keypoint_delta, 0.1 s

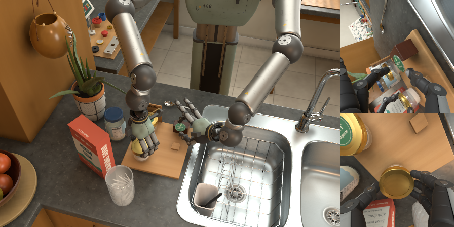R -100 984 737, -1 100 -2, 69 0 -73, 66, tips 0 -43 145, 23 34 146, 0 40 146, -23 33 145. L 47 993 825, -66 51 56, 9 79 -61, 33, tips 0 27 145, 23 -103 129, 0 -24 147, -23 -102 129. Base. Camera 1062, 0 74 67, 100 0 0

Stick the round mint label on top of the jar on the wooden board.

R501503500509500490489501511t500527495i500490498m500481497r500491498 L504505498501497503501505497t500500500i500500500m500500500r500500500 B500500500
